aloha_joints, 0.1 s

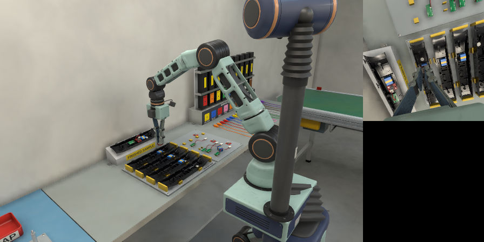R joints -7 32 -8 89 5 60 88, 568 11 888, 0 0 -100, -100 0 0, 8. Torso joints 255. Base. Camera -306 800 1448, 63 -68 -37, -74 -67 -3
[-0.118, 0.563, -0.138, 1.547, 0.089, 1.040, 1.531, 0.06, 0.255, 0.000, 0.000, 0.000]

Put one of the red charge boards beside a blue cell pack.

[-0.156, 0.574, -0.107, 1.563, 0.073, 1.010, 1.603, 0.00, 0.254, 0.000, 0.000, 0.000]
